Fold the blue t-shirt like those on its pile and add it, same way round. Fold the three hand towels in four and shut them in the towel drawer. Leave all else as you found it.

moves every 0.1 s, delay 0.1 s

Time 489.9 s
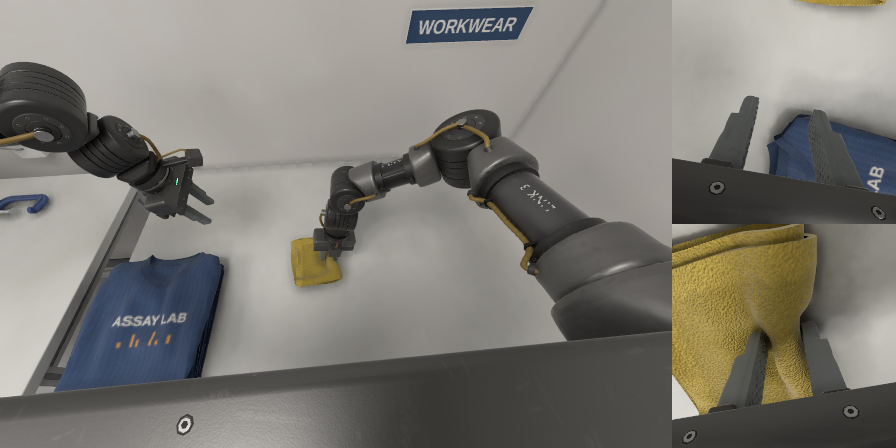C555 R496672337484599499598516511029e557568335 L428614337525596516510514402041e365528289 E495555

R495503499
R497503499500500500490
R496504499500500501500
R497504499500500500491
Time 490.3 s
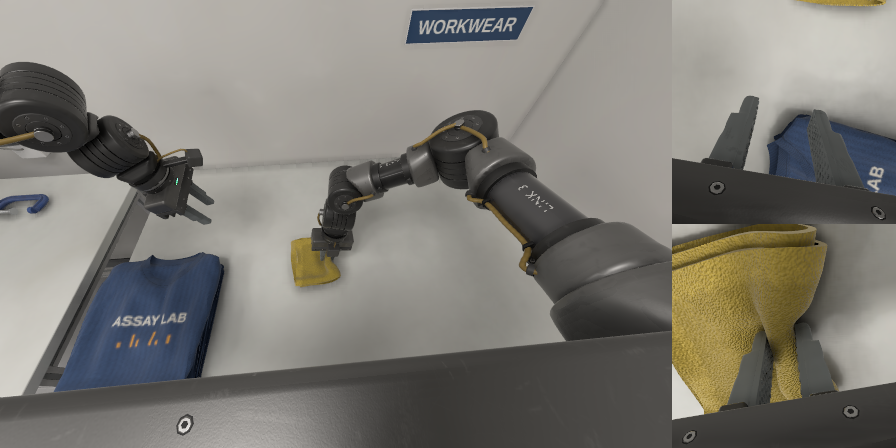C555 R494672337484599498598517511018e556568335 L428614337525596516510514402041e365528289 E495555

R497504499
R498505499500500500492
R498505499499500500492
R499505498499500500493
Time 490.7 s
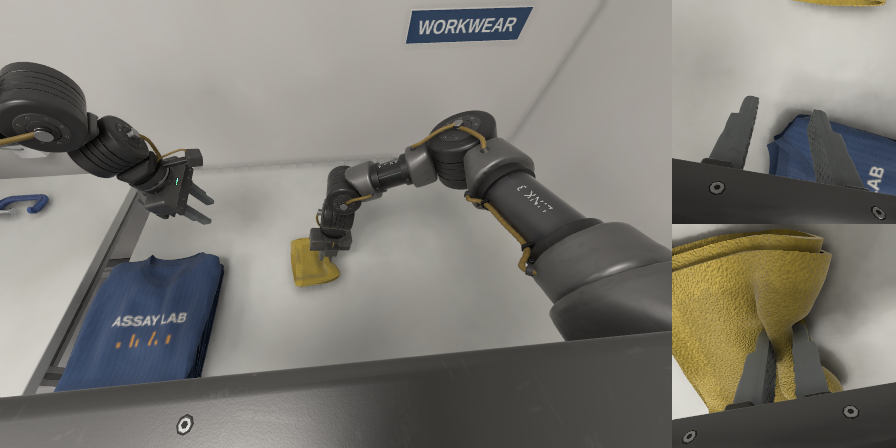C555 R493672337483598499598517511014e556569335 L428614337525596516510514402041e365528289 E495555

R500505498499500500493
R500505499500500500493
hold
hold
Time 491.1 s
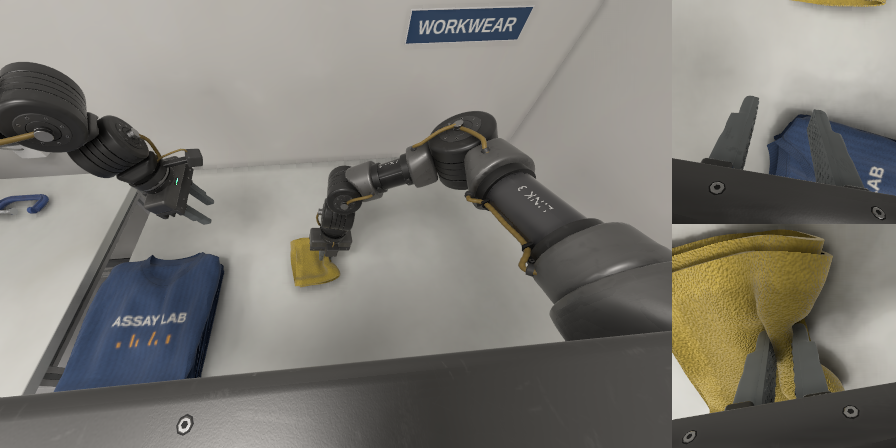C555 R493671337482598498598518510014e556569335 L428614337525596516510514402041e365528289 E495555

R499500498
R497496498500500499500
R496491498
R496488499499500498500e493488501
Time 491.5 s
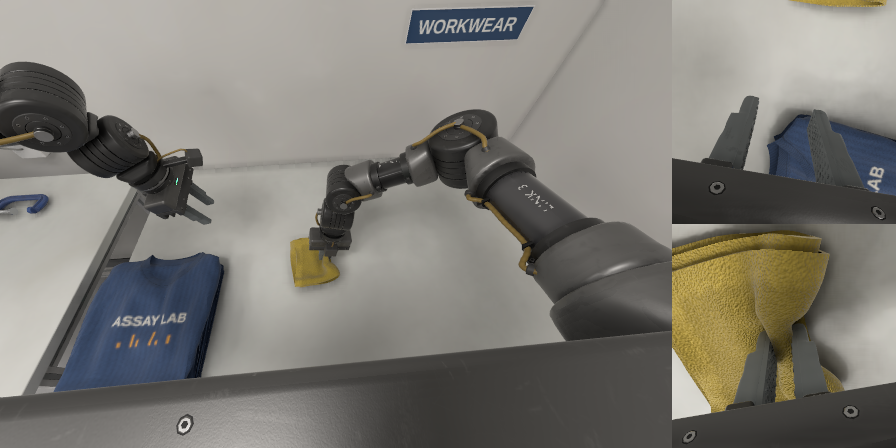C555 R492670337483599499598517510013e555568335 L428614337525596516510514401041e365528289 E495555

R497484499e493484502
R498483500e496484502
R500482499500499499500e498485502
R501480499500499498500e500485501
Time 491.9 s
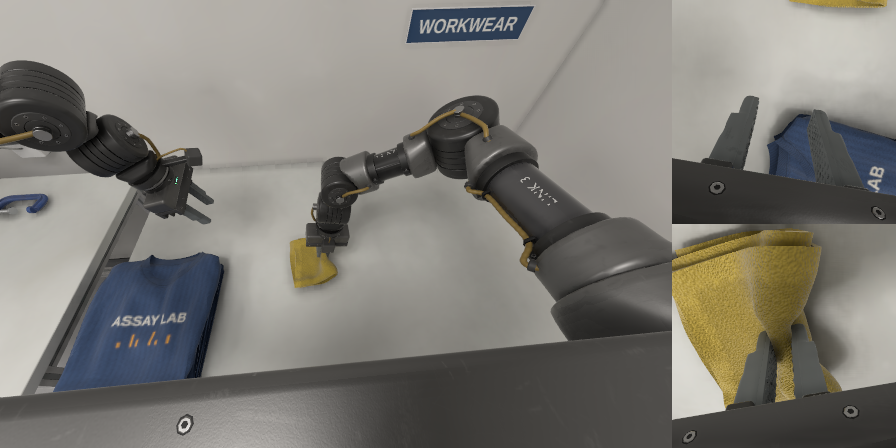C555 R492664337485599498598515510013e554562336 L428614337525596516510514401041e365528289 E495555

R501478499501500497500e497483501
R501475499501500497500
R501475497500500497500
R502473498500500497500
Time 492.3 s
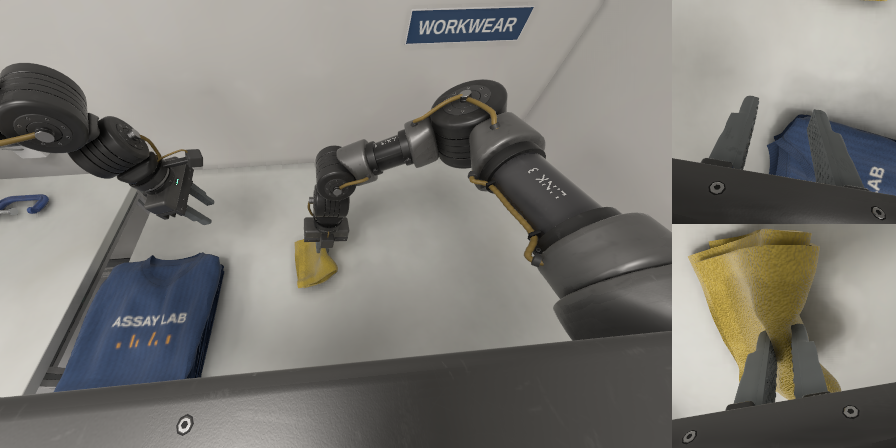C555 R492655336488599499599512511013e553555336 L428614337525596516510514401041e365528289 E495555

R502474497500500497500
R503475497500500497500
R503477496500500497500
R503479496
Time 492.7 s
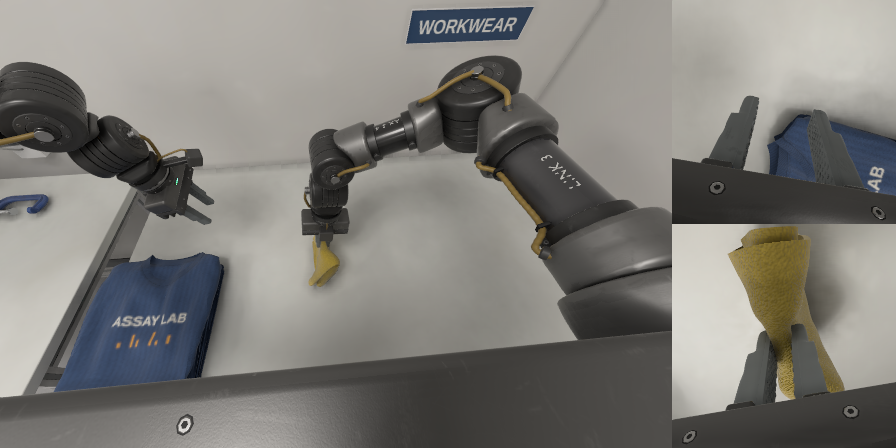C555 R493647335491600499599509510013e553550336 L428614337525596516510514401041e365528289 E495555

R506481497500500498500
R510484497500500497500
R517485496
R523486495500500498500
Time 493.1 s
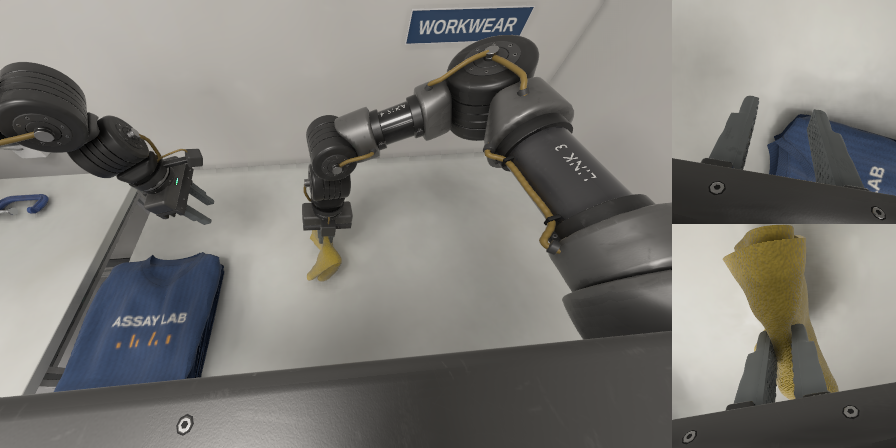C555 R496639334495600500599505510013e554543336 L428614337525596516510514401041e365528289 E495555

R532486495500500498500e523484500
R537487495500500497500
R542488495
R545489495500501498500
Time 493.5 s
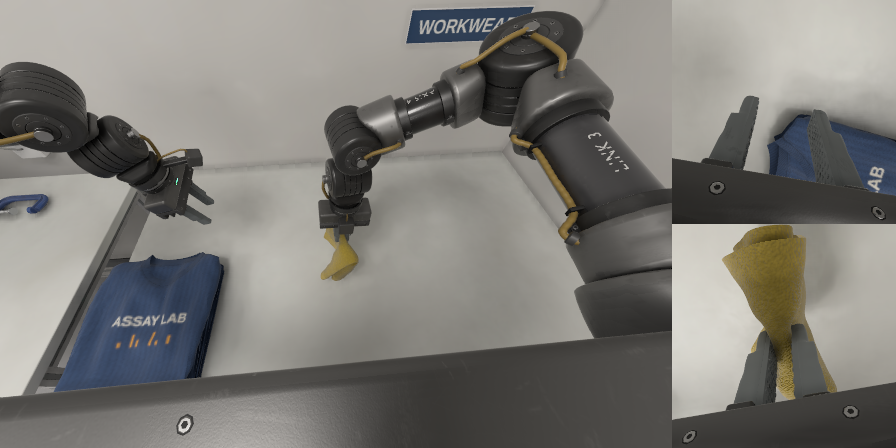C555 R507635332497600500599503510013e562538336 L428614337525596516510514401041e365528289 E495555

R548490495500501498500
R548492495500501497500
R533495496
R515498498
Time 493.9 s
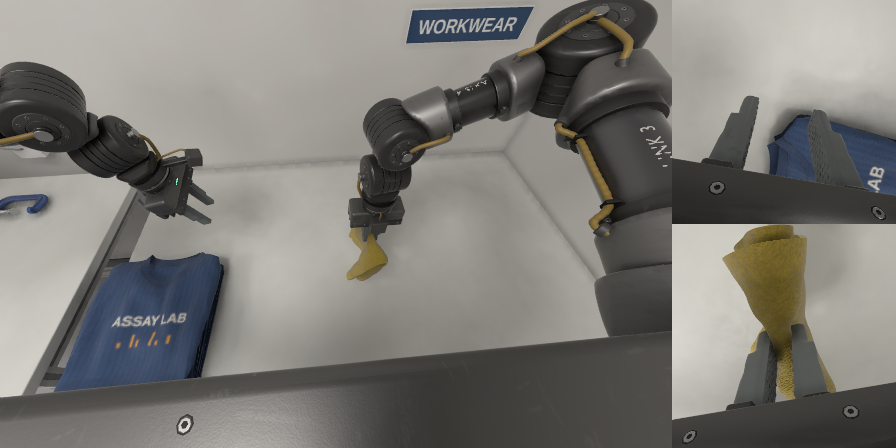C555 R524631330499600500600501509013e577535335 L428614337525596516510514401041e365528289 E495555

hold
hold
hold
hold
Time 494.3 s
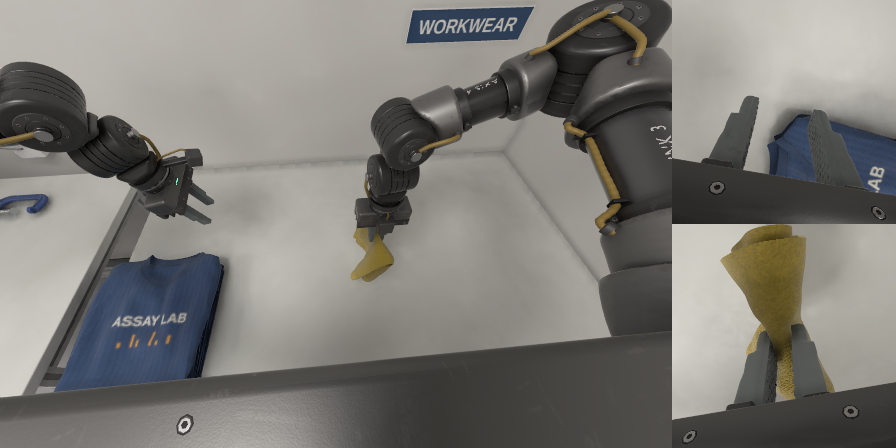C555 R526631330500600500600500509013e580534334 L428614337525596516510514401041e365528289 E495555

hold
hold
hold
hold
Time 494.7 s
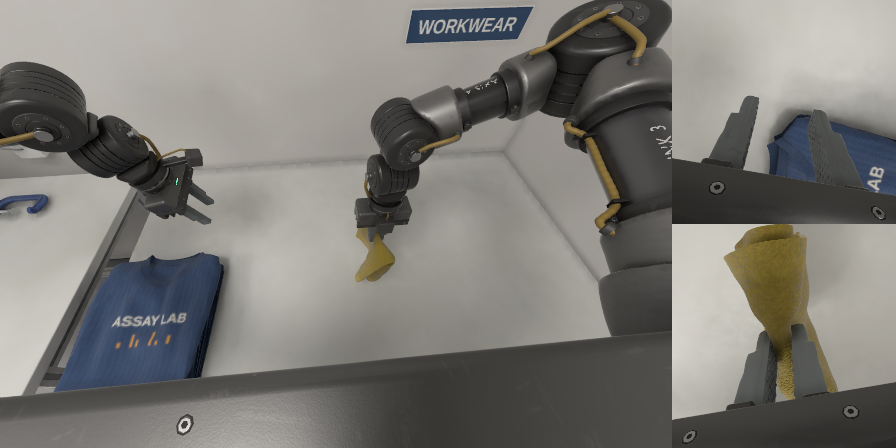C555 R526631330500600500600500509013e580534334 L428614337525596516510514402041e365528289 E495555

hold
hold
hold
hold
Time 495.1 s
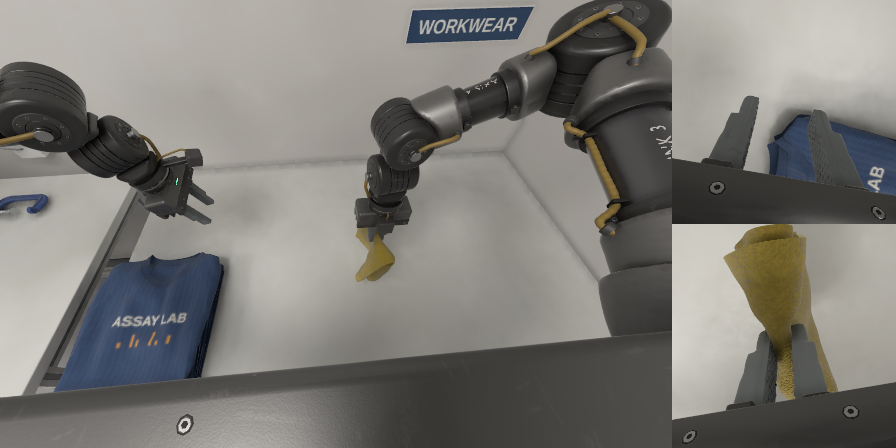C555 R526631330500600500600500509013e580534334 L428614337525596516510514401041e365528289 E495555

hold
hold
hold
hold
